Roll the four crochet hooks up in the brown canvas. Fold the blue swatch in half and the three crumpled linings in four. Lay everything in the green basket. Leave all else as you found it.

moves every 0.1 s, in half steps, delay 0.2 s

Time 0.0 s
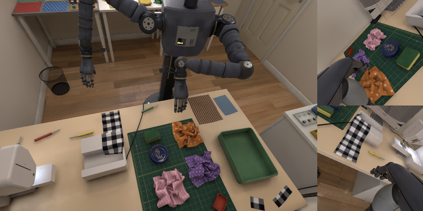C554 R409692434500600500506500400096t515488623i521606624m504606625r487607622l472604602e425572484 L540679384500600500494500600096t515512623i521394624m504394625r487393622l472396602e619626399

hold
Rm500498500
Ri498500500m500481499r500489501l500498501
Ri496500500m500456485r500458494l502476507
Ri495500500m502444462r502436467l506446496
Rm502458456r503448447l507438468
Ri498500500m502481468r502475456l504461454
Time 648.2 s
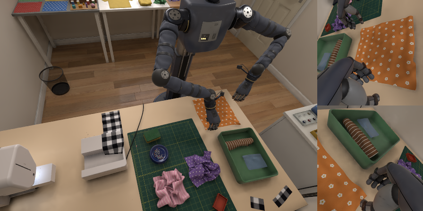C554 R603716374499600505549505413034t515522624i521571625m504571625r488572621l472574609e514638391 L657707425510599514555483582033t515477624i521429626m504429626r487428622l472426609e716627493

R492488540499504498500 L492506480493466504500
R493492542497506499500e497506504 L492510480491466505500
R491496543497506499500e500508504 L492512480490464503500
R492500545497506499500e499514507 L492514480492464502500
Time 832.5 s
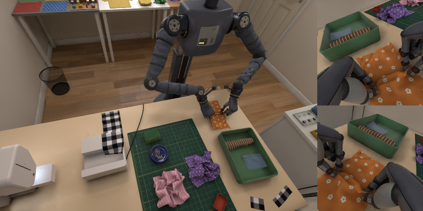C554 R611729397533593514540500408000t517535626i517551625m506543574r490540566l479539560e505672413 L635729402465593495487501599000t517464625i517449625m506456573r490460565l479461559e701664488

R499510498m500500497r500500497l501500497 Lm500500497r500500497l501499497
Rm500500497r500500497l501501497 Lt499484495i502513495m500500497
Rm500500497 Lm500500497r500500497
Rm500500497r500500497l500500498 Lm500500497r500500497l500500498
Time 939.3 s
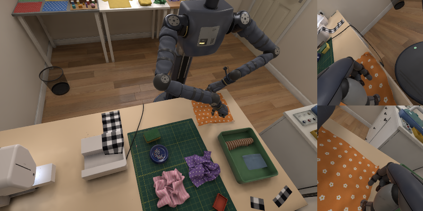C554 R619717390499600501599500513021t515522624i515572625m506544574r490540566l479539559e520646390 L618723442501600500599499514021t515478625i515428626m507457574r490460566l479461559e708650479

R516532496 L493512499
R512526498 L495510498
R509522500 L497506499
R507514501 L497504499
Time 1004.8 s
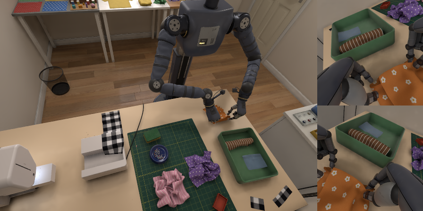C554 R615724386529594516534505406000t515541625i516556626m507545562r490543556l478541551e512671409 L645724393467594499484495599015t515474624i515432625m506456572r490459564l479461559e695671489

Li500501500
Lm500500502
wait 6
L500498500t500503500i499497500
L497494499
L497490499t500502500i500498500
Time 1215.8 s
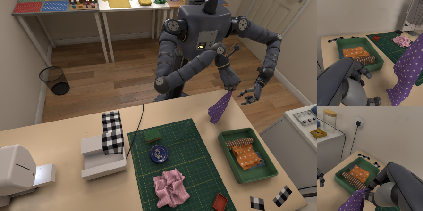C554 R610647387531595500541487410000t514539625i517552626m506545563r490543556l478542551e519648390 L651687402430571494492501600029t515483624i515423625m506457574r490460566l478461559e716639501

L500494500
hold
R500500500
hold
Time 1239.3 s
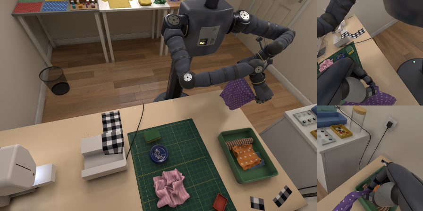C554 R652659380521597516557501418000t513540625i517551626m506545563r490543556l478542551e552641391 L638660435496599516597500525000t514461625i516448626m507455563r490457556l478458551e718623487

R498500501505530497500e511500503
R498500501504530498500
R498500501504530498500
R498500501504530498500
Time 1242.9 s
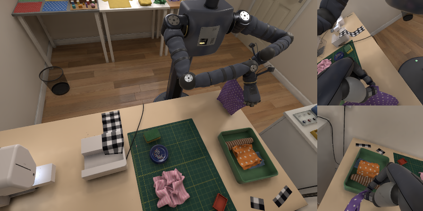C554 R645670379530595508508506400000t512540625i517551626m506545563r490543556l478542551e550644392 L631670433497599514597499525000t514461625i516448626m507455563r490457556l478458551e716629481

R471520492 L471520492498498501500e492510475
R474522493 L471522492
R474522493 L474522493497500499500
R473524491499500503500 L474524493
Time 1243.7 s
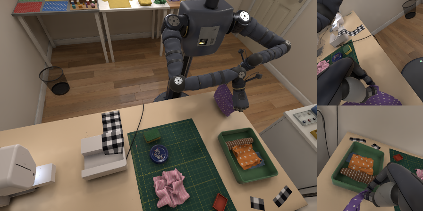C554 R633680376528596507508505400000t512540625i517551626m506545563r490543556l478542551e537648392 L619680430497599512597500526000t514461625i516448626m507455563r490457556l478458551e711636469

R471528492 L471530492
R471530492499500503500 L471530492
R471530492e471506501 L471528492498500501500
R471530492e470504502 L471530492497500499500
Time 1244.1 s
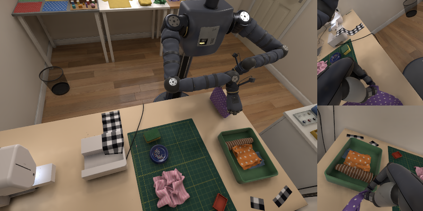C554 R626686374527596506508504400000t512540625i517551626m506545563r490543556l478542551e531651393 L613686428498599511597499525000t514461625i516448626m507455563r490457556l478458551e707641464

R471530492 L471532492497500499500
R471530492498500501500 L471530492
R469532493 L469532493497500499500
R471532492499500503500 L469532493
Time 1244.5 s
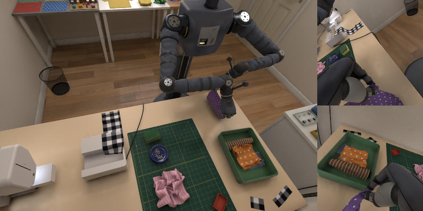C554 R620693372526596505508504400000t512540625i517551626m506545563r490543556l478542551e524653394 L607693426498600510597499525000t514461625i516448626m507455563r490457556l478458551e703646460

R471534492 L471532492
R471532492 L473532491498500501500
R471530492498500501500 L473530491
R471530492 L471530492497500499500
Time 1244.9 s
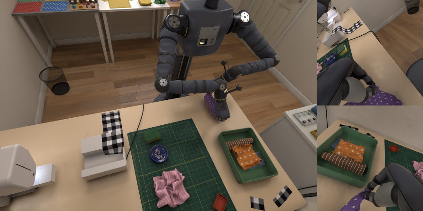C554 R614700371525597505508503400000t512540625i517551626m506545563r490543556l478542551e518655396 L600700425498600508597499525000t514461625i516448626m507455563r490457556l478458551e697652457

R472530494498500501500 L472530494
R474530493e478502505 L474530493497500499500
R475528495 L474528493
R476526492499500503500 L476526492498500501500
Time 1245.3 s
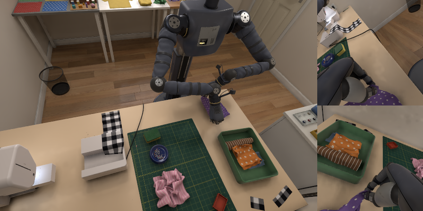C554 R608706369524597504508502400000t512540625i517551626m506545563r490543556l478542551e513657397 L594706423499600507597499525000t514461625i516448626m507455563r490457556l478458551e692657454

R477526494 L477526494
R477526494 L477526494497500499500
R475526495498500501500 L477524494e478512489
R477524494 L477522494e481510490
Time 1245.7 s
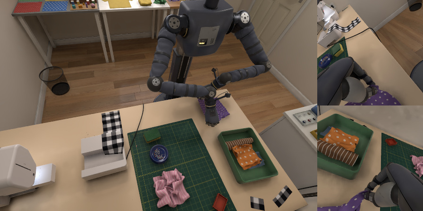C554 R603712368523597504508502400000t512540625i517551626m506545563r490543556l478542551e509658399 L589712422499600506597499525000t514461625i516448626m507455563r490457556l478458551e687661452

R478522493 L479522495497500499500
R481522494 L480522497
R482520496499500503500 L482522496
R482520496 L482520496498500501500
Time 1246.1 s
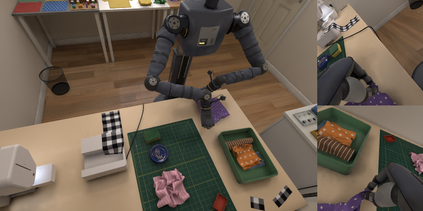C554 R598717367523597503508501400000t512540625i517551626m506545563r490543556l478542551e505659401 L584717420500600505597499525000t514461625i516448626m507455563r490457556l478458551e683663450

R482518496 L484518495
R482518496 L484516495
R485516497498500501500 L485516497
R487514496 L487516496497500499500
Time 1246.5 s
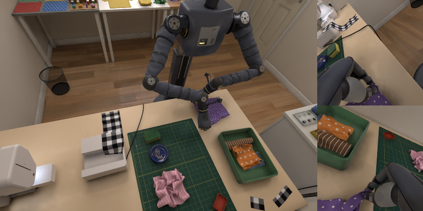C554 R595721366522598503508501400000t512540625i517551626m506545563r490543556l478542551e503659402 L581721419499600504597500525000t514461625i516448626m507455563r490457556l478458551e680665450

R487514498 L487514496
R489512497 L487512498
R489512497e495496498 L490512498
R489510497 L490512498
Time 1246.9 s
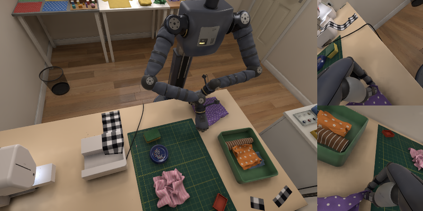C554 R591724365521598502508500400000t512540625i517551626m506545563r490543556l478542551e501660404 L578724419500600503597500525000t514461625i516448626m507455563r490457556l478458551e676668449

R492510497499500503500 L490510498
R496506500
R498502501500500500500
hold
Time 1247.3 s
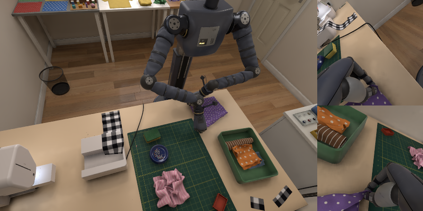C554 R590726364520598502508500400000t512540625i517551626m506545563r490543556l478542551e500659403 L576726418500600503597500525000t514461625i516448626m507455563r490457556l478458551e674669449

hold
hold
hold
L500500500
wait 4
Lt503475489i504524489
Lt502486494i502513495m500500503r500502502l500501501
Lt501504498i499494499m500502507r500501503l501502505
Lt501515499i498480500m500500508r500502506l501503506
Lt501517500i499479500m500500506l501501507
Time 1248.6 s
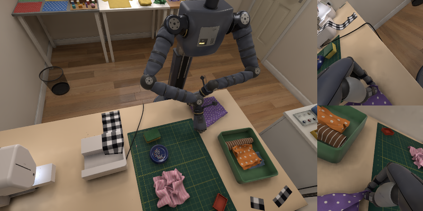C554 R590726364520598502508500400000t512540625i517551626m506545563r490543556l478542551e500659404 L576726418500600503597500525000t514462625i516448626m507455564r490458557l478459551e674669449

Li499484500m500500502
Lt500506501i500495500m500500502r500500502
Lt500501500m500500502r500500502
Lm500500503r500500502l500500501
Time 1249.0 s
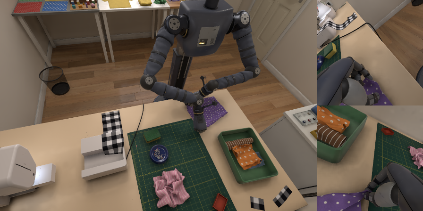C554 R590726364521598502508500400000t512540625i517551626m506545563r490543556l478542551e500659404 L576726418500600503597500525021t515478624i515428625m507456571r490459562l479461558e674669449

Lr500500502
Lr500500502
hold
Lr500501501
hold
L500498500
L500492500
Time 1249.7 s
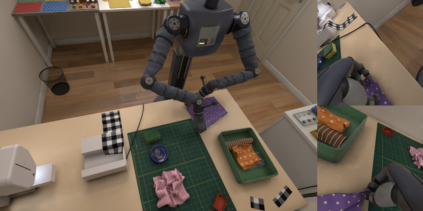C554 R590726364521598502508500400000t512540625i517551626m506545563r490543556l478542551e500659404 L576726418500600503597500525021t515478624i515428626m507456574r490460566l479461560e674669449

L500484500
L500476500
L500466500
L500458500500498500500
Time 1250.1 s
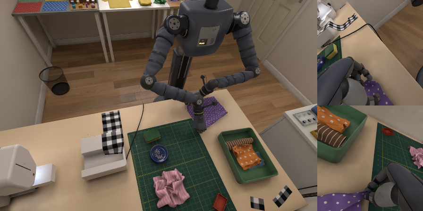C554 R590726364521598502508500400000t512540625i517551626m506545563r490543556l478542551e500659404 L576723418500600503597500525021t515478624i515428626m507456574r490460566l479461560e674668448

L503456501500494500500
L513460502500488500500
L525466505500484500500
L535472507500482500500
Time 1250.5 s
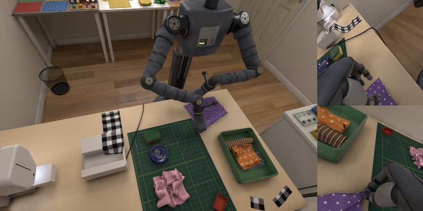C554 R590726364521598502508500400000t512540625i517551626m506545563r490543556l478542551e500659404 L577715418499600503596500530021t515478624i515428626m507456574r490460566l479461560e677666448

L543476509500482500500
L548480509500484500500
L548482509500486500500
L549484508500486500500
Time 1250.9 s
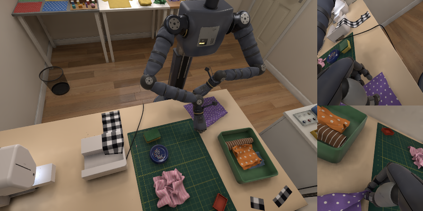C554 R590726364521598502508500400000t512540625i517551626m506545563r490543556l478542551e500659404 L586709420499600502591500542021t515478624i515428626m507456574r490460566l479461560e684664453

L549486508500486500500
L549488508500486500500
L549490508500486500500e537478532
L550490505500486500500
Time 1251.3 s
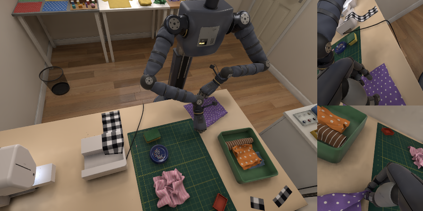C554 R590726364521598502508500400000t512540625i517551626m506545563r490543556l478542551e500659404 L597706421498600502586501551021t515478624i515428626m507456574r490460566l479461560e693662461

L550492505502484499500
L546494506502482499500
L543494505500482500500
L542494503501480502500
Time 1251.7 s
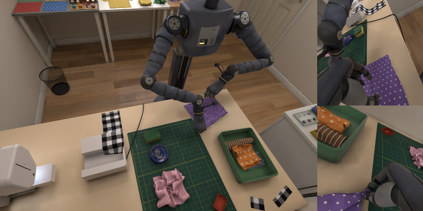C554 R590726364521598502508500400000t512540625i517551626m506545563r490543556l478542551e500659404 L607704423498600502579500561021t515478624i515428626m507456574r490460566l479461560e701657469

L542496503501480502500
L541496501501480502500
L543496500501480502500
L541496501501482502500
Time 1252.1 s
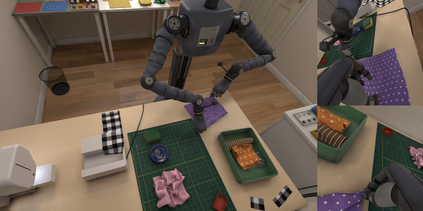C554 R590726364521598502508500400000t512540625i517551626m506545563r490543556l478542551e500659404 L615703423497600502571501571021t515478624i515428626m507456574r490460566l479461560e705655475

L540496499500482500500
L540498499502480499500
L539498498503480501500
L539498498501480502500
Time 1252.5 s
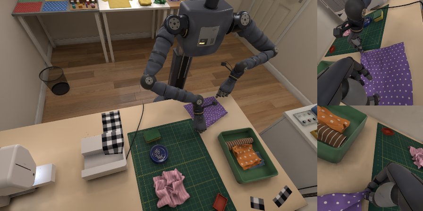C554 R590726364521598502508500400000t512540625i517551626m506545563r490543556l478542551e500659404 L625702423495600502558501581021t515478624i515428626m507456574r490460566l479461560e709650485

L539496498501480502500
L539498498501482502500
L538498496501482502500
L534498496501482502500
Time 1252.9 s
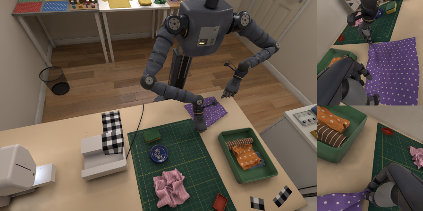C554 R590726364521598502508500400000t512540625i517551626m506545563r490543556l478542551e500659404 L632702422494600503547501588021t515478624i515428626m507456574r490460566l479461560e712647489

L528500497500486500500
L519500497500490500500
L512500498500494500500
hold
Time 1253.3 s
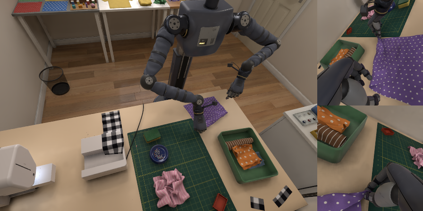C554 R590726364520598502508500400000t512540625i517551626m506545563r490543556l478542551e500659404 L639701421492600502536501593021t515478624i515428626m507456574r490460566l479461560e713644494

hold
L500500500500498500500i500501500
L499500498500496500500t500497499i500504499
L495502496499494498500t500490498i501511498m500500498r500500498l500500498
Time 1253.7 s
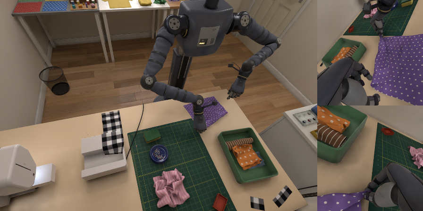C554 R590726364520598502508500400000t512540625i517551626m506545563r490543556l478542551e500659404 L640702421492600502534501594021t515478624i515428626m507456574r490460566l479461560e714643495

L493506490501490497500t500497499i500504499m499500500r500499500l501500500
L489508488501486497500t500491498i501509498m500500498r500499498l500500498
L487512484499482498500t499504501i499495501m500500501r500500501l500500501
L486516482498478496500m500500501
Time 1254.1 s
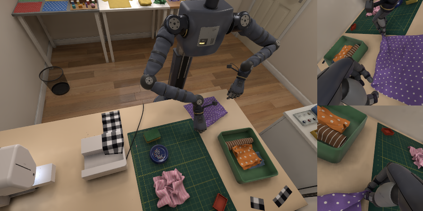C554 R590726364520598502508500400000t512540625i517551626m506545563r490543556l478542551e500659404 L639703419494600502528500596011t516472623i516436624m506456573r490459565l479461559e712647492

L486522482500478496500
L486526482500478496500e473540474
L485530481500478496500e471540475
L485532481497476495500e466544477
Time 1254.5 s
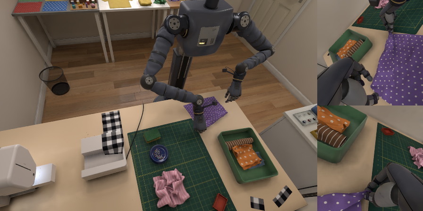C554 R590726364520598502508500400000t512540625i517551626m506545563r490543556l478542551e500659404 L636707415496600501512500599016t514475624i515431625m506456574r490460566l478461560e707656488

L486534482498476496500
L486534482500478496500
L485538481500480496500
L485542481500484496500
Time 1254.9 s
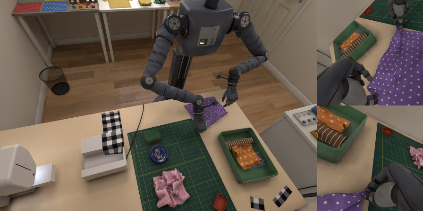C554 R590726364520598502508500400000t512540625i517551626m506545563r490543556l478542551e500659404 L633714411499600500494500600017t514475624i515431625m506456574r490460566l478461560e699665483

L489542483499490498500
L491538487
L494530492
L495520496
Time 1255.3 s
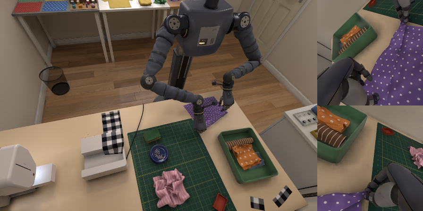C554 R590726364520598502508500400000t512540625i517551626m506545563r490543556l478542551e500659404 L631723408500600499486501599017t514475624i515431625m506456574r490460566l478461560e693672481

L498510496
hold
hold
hold
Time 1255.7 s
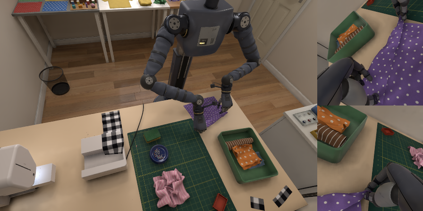C554 R590726364521598502508500400000t512540625i517551626m506545563r490543556l478542551e500659404 L630726407500600499487501599017t514475624i515431625m506456574r490460566l478461560e691673481

L500506500
L500516500
L498518501
L498508501
L500500500
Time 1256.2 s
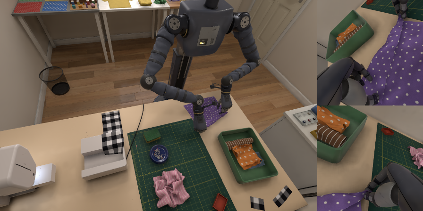C554 R590726364520598502508500400000t512540625i517551626m506545563r490543556l478542551e500659404 L630729407500600499487501599017t514475624i515431625m506456574r490460566l478461560e691673482

hold
L500502500
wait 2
Lt501500501
hold
L500504500
Lt501501500
hold
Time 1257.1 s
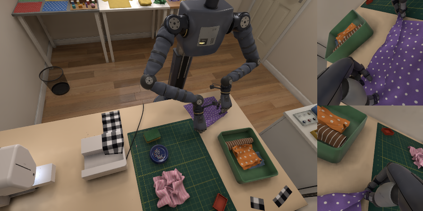C554 R590726364521598502508500400000t512540625i517551626m506545563r490543556l478542551e500659404 L630729407500600499487501599017t514475625i515431625m506456574r490460566l478461560e691673482

hold
L500506500t502501500
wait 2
Lt501496500i500504500
L501504502
Li500504500
Lt500496500i500505500
Lt500496500
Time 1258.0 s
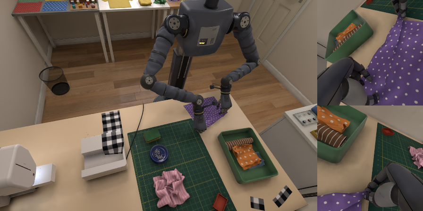C554 R590726364521598502508500400000t512540625i517551626m506545563r490543556l478542551e500659404 L630729407500600499487501599014t515473624i515433625m506456574r490460566l478461560e691673482

Lt500496500i500505500
Lt500496500i500506500
Lt500496500i501506500
Lt500496500i501506500
